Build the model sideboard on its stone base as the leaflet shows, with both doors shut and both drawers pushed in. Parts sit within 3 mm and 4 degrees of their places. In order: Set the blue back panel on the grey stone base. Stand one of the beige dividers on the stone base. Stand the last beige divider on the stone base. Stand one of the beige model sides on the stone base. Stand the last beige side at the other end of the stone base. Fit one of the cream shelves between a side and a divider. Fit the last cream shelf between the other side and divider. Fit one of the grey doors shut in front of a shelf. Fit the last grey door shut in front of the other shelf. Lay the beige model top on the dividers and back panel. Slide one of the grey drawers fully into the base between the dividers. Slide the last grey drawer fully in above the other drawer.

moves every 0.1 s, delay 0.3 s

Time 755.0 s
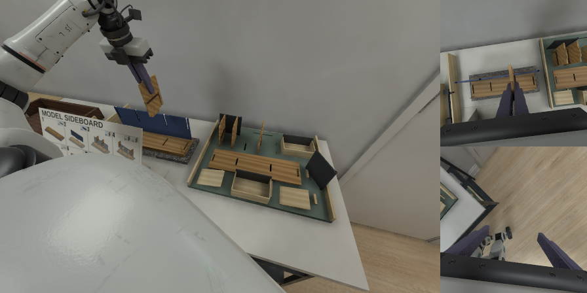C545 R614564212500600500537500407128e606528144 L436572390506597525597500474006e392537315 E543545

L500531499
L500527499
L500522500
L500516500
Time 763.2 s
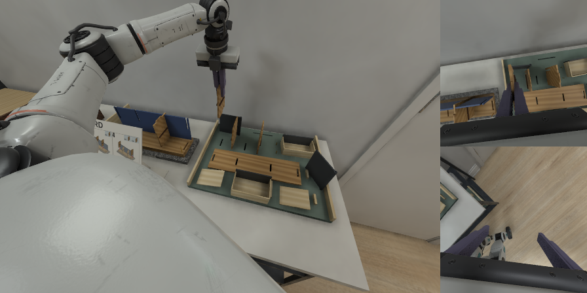C545 R614564212500600500537500407128e606528144 L498572398507597525596500473006e432526341 E543545

L442500514
L442500511
L441500508
L441500504
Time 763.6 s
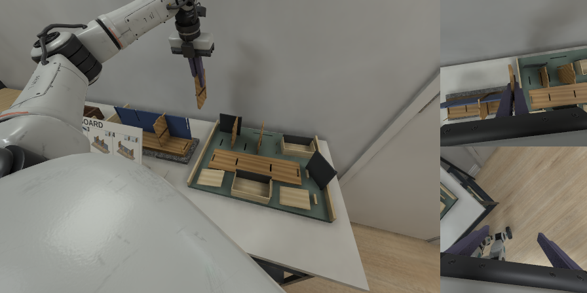C545 R614564212500600500537500407128e607528144 L475568404507597525596500473006e419529336 E543545

L441500500500499500500
L441500496
L441500493
L442500490
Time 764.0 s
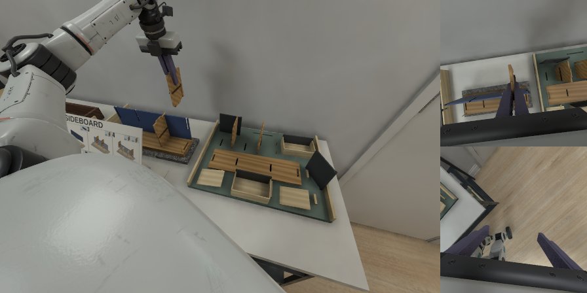C545 R614564212500600500537500407128e607528144 L449568407507597525596500473006e407532329 E543545

L443500488
L446500488
L451500489
L463500491
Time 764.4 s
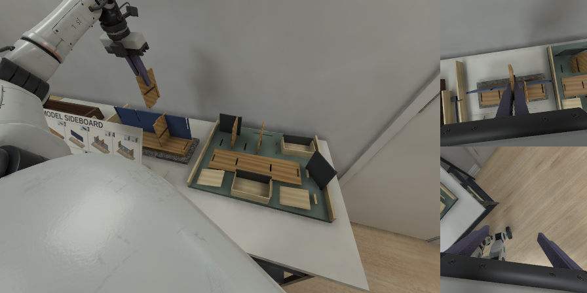C545 R614564212500600500537500407128e607528144 L422568404507597525597499474006e397536321 E543545

L475500495
L488500498
hold
hold
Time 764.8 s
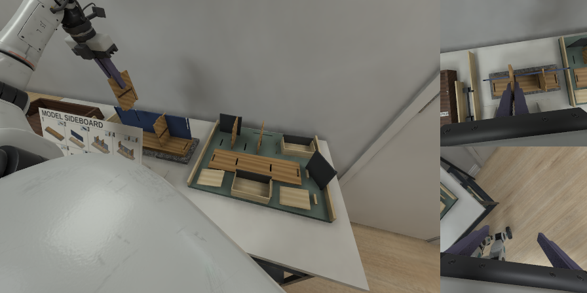C545 R614564212500600500537500407128e607528144 L403568399508597525597499474006e393538316 E543545

Re500500499 L500511500e499506498
L500522500
L500528500
L501531500
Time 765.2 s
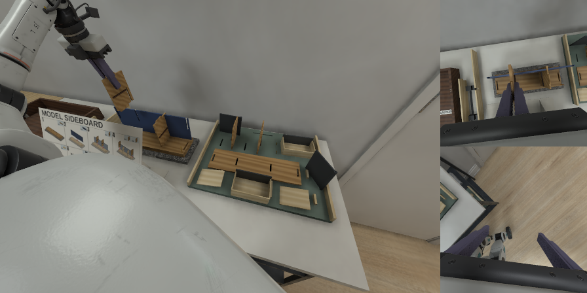C545 R614564212500600500537500407128e606528144 L401569399507597525597500474006e392539315 E543545

L501532500500500500500
L500531500
L500527500
L500522500
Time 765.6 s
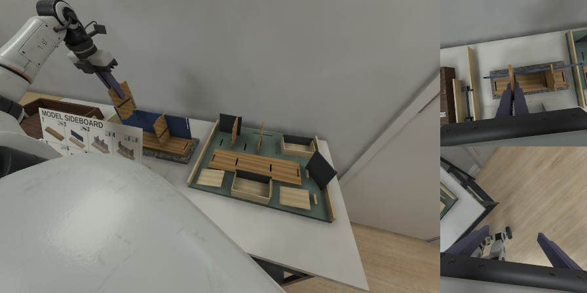C545 R614564212500600500537500407128e606528144 L401582399507597525597500474006e389542311 E543545

L500517499
L500513500
L500515500e499504497
L500520500e499505497
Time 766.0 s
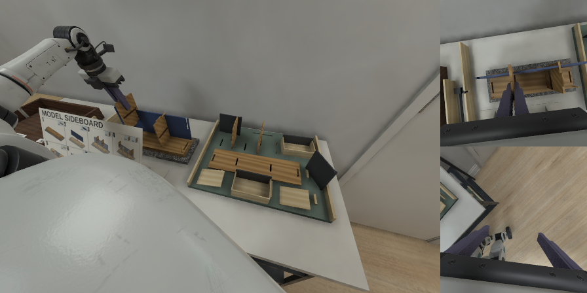C545 R614564212500600500537500407128e606528144 L401594399507597525597500474006e388543309 E543545

L500523500e499504498
L500523500
L500517499
L500511499
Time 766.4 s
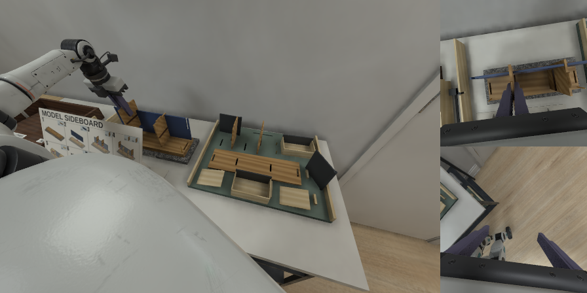C545 R614564212500600500537500407128e607528144 L401602399507597525597500474006e387544308 E543545

L500509500
L500508500
L500504500
hold
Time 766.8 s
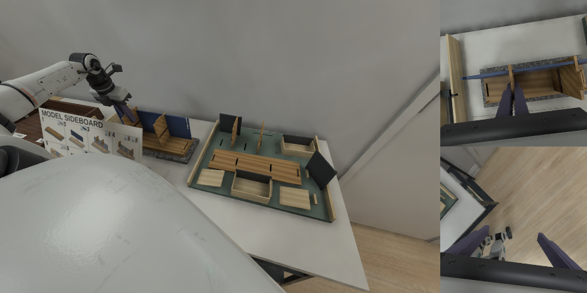C545 R614564212500600500537500407128e607528144 L401609399507597525597500474006e387544308 E543545

hold
L500500500500500500519
hold
hold
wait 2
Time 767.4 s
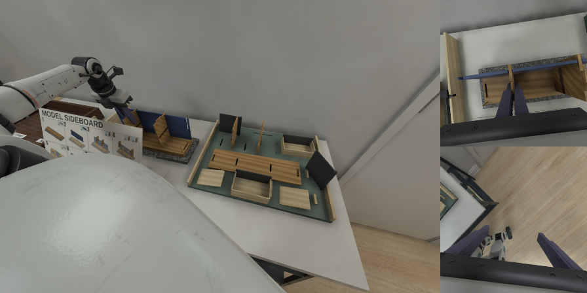C545 R614564212500600500537500407128e607528144 L401610399507597525597500474006e387544308 E543545

hold
L500495500
L500486500
L500476500
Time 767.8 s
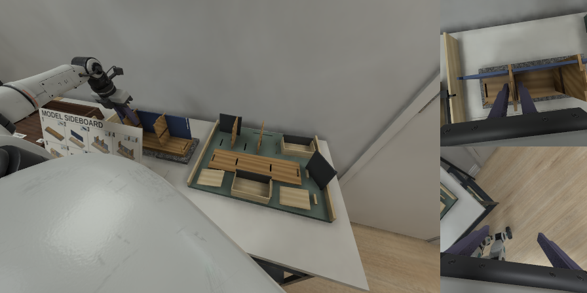C545 R614564212500600500537500407128e607528144 L401610399507597525597500474025e387544308 E543545

L500469500
L500470500
L500477500
L505486501
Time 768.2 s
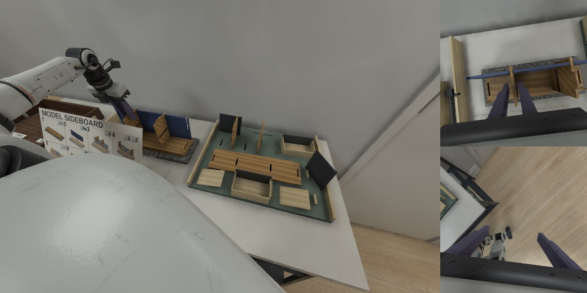C545 R614564212500600500537500407128e607528144 L401601399507597525597500474025e387543308 E543545

L514495502499500500500
L527499504498500501500
L539500506497500501500
L549501508497500501500
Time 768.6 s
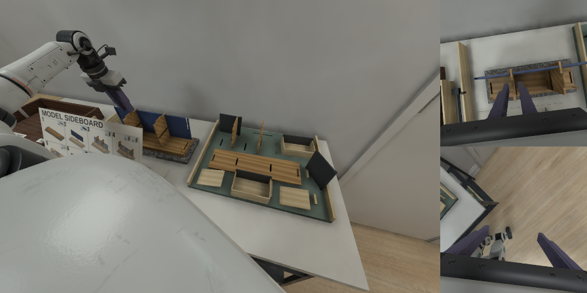C545 R614564212500600500537500407128e607528144 L404594399507597525597500474025e388542310 E543545

L554501509497500501500
L556500509496500501500
L557500508496500501500
L557500506497501501500
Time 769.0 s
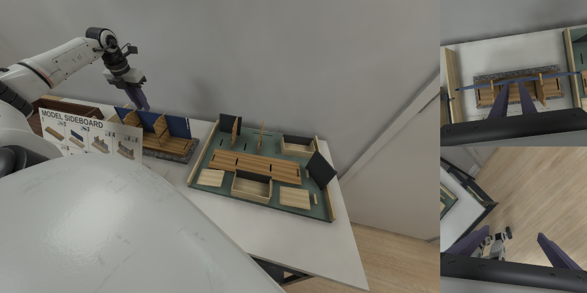C545 R614564212500600500537500407128e607528144 L424594403505598520597500474025e396538319 E543545

L557500503497501500500e532488523
L558499500497500500500e533487521
L558499498497500501500
L557500495497500501500
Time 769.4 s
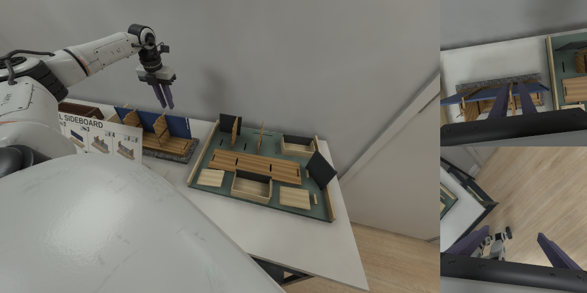C545 R614564212500600500537500407128e606528144 L450595405503599514596500474025e409534331 E543545

L557500492497500500500
L556500490496500500500
L556500488496500501500
L556500486497501501500
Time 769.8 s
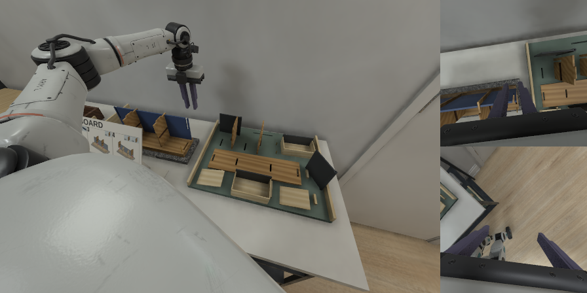C545 R614564212500600500537500407128e606528144 L476594403502600509597500474025e426530339 E543545

L556500485497501500500
L552501486497500500500
L547502487497500501500e543498501
L535506490e532499500
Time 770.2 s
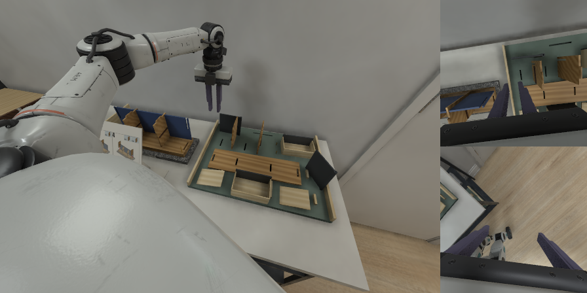C545 R614564212500600500537500407128e607528144 L501594397501600503596500473025e445529344 E543545

L519512495499500500500e517502499
L507513499e507506500
Le501503500
hold
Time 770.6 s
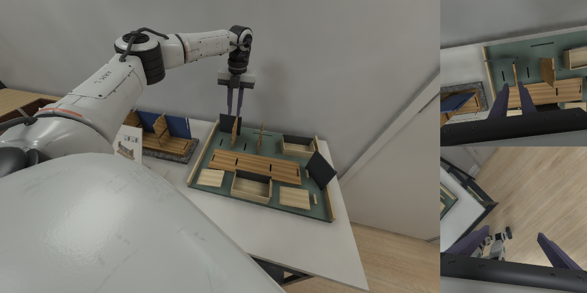C545 R614564212500600500537500407128e606528144 L516597393499600500596501473025e460529344 E543545

hold
hold
L500500500
L500502500
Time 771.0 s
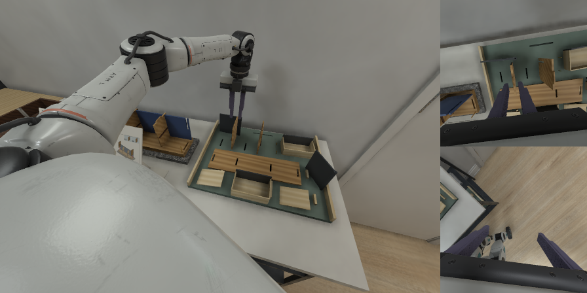C545 R614564212500600500537500407128e606528144 L517599393500600500596500473025e460530344 E543545

L500509499
L500518499
L500524500
L500525500
L500524500
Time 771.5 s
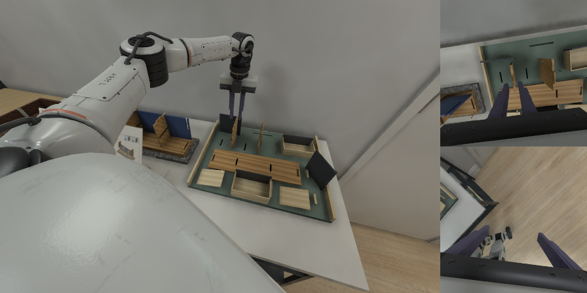C545 R614564212500600500537500407128e606528144 L517601392500600500596500473025e460531344 E543545

L500523500
L500521500
L500517500
L500510501
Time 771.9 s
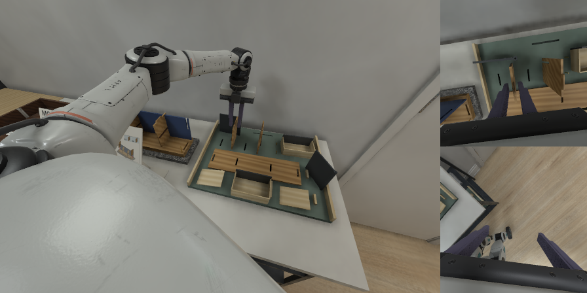C545 R614564212500600500537500407128e606528144 L517612392500600500596500473025e461536344 E543545

hold
hold
L500499500500500499476
hold
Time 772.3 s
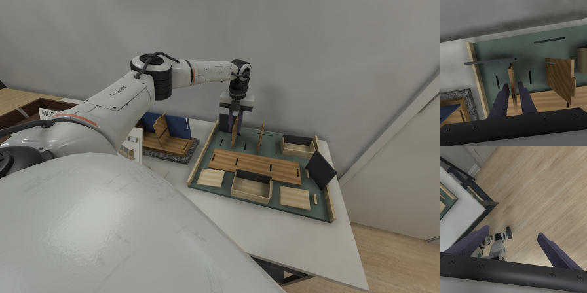C545 R614564212500600500537500407128e606528144 L517619392500600500596500473025e461539344 E543545

hold
hold
hold
hold
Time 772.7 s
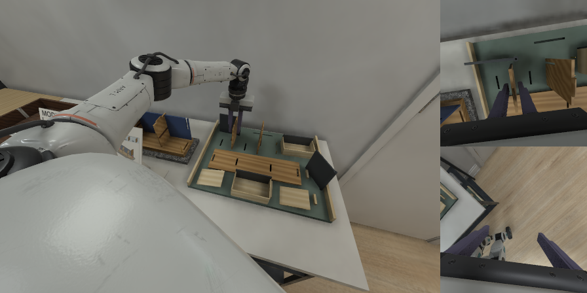C545 R614564212500600500537500407128e606528144 L517618392501600500596499473025e461538344 E543545

hold
hold
hold
hold
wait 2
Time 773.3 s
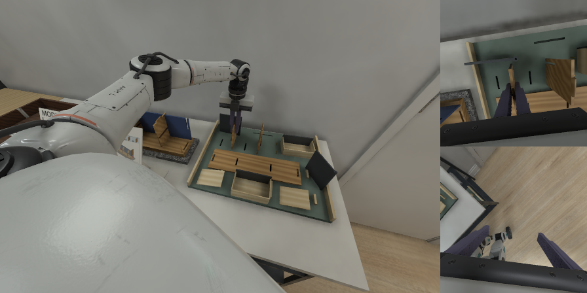C545 R614564212500600500537500407128e606528144 L517618393500600500596499473006e461538344 E543545

L500492500
L499482499
L494476498
L487474497
L474472496500499501500
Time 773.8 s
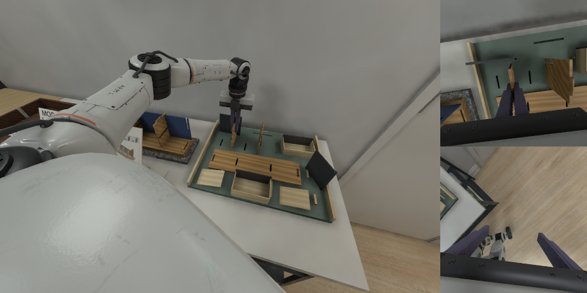C545 R614564212500600500537500407128e606528144 L517615392501600500596499473006e460537344 E543545

L463470494
L457468492
L455466491
L454466491
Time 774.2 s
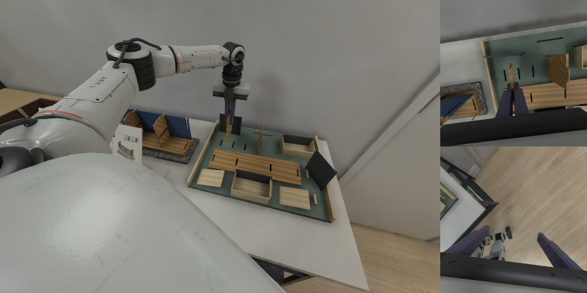C545 R614564212500600500537500407128e606528144 L506602391500600501597500474006e447531344 E543545

L453466491
L454465491
L454465491
L457468492
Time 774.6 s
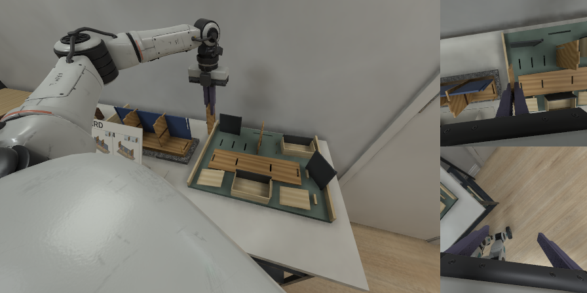C545 R614564212500600500537500407128e606528144 L486587387500600501597500474006e427528340 E543545

L461472493
L470478495
L480485496
L491492498
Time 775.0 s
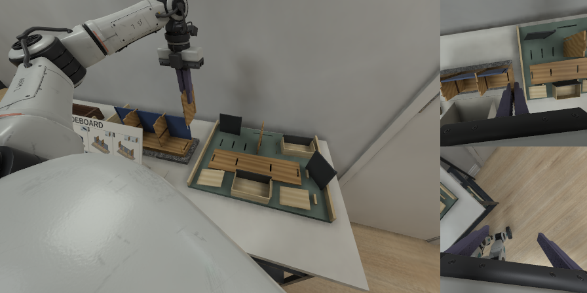C545 R614564212500600500537500407128e607528144 L467573383500600501597500474006e414528334 E543545

hold
hold
hold
L500511500500499500500
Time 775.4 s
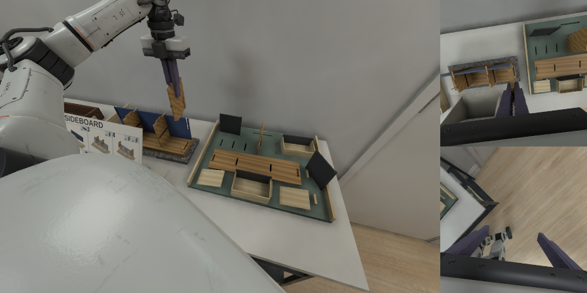C545 R614564212500600500537500407128e606528144 L461569382500600500597500474006e412528332 E543545

L500523500
L499530501
L499531501
L500532500
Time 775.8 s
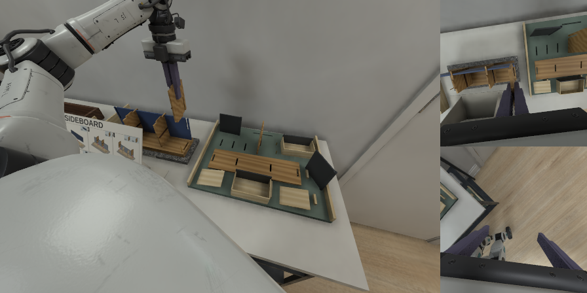C545 R614564212500600500537500407128e606528144 L461574382499600500597501475006e411530332 E543545

L500531500
L500527500
L500523500
L500517499
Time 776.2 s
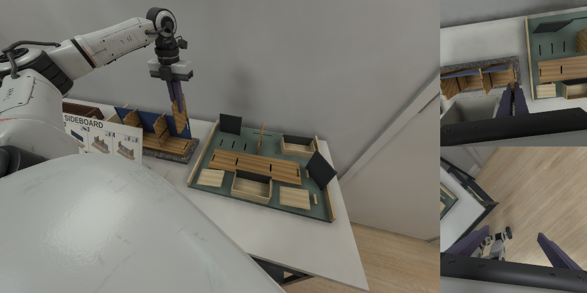C545 R614564212500600500537500407128e606528144 L461588382499600500597501475006e409533331 E543545

L500513499
L500515500
L500520500
L500523500
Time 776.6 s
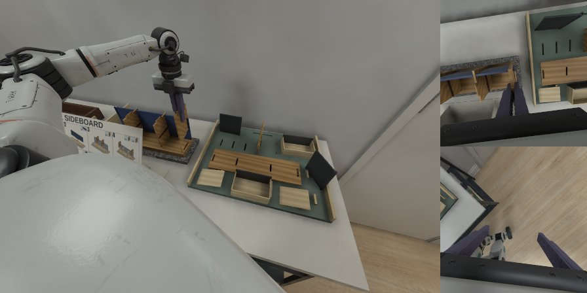C545 R614564212500600500537500407128e606528144 L461596382500600500597500475006e408534330 E543545

L500523500
L500518500
Re500500501 L500512500e500498500
L500508500
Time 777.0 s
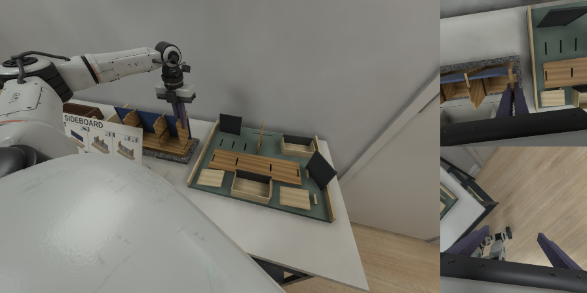C545 R614564212500600500537500407128e606528144 L461606382500600500597500475006e408536330 E543545

L499507500
L499505500
hold
hold
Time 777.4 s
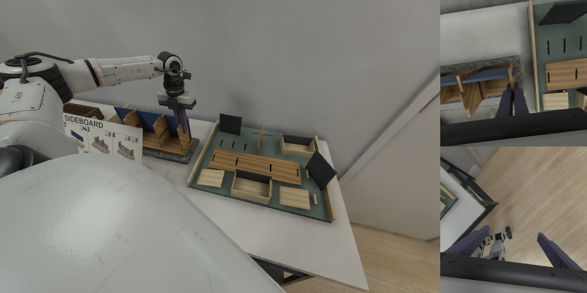C545 R614564212500600500537500407128e607528144 L461611382500600500597500475006e408536330 E543545

L500501500500500500519
hold
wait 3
L500500500
L500495500
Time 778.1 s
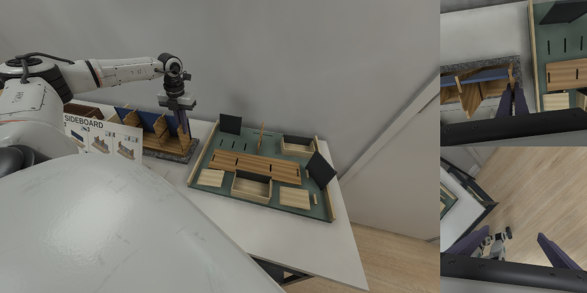C545 R614564212500600500537500407128e607528144 L461611382500600500597500475024e408536330 E543545

L500486500
L500476500
L500468500
L500469500
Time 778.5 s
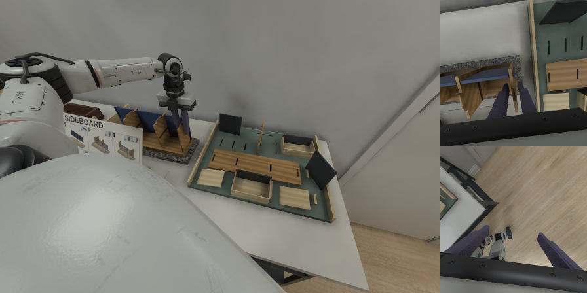C545 R614564212500600500537500407128e607528144 L461610382500600500597500475025e408535330 E543545

L500476500
L506486500
L515496501502500500500
L528501502505500499500
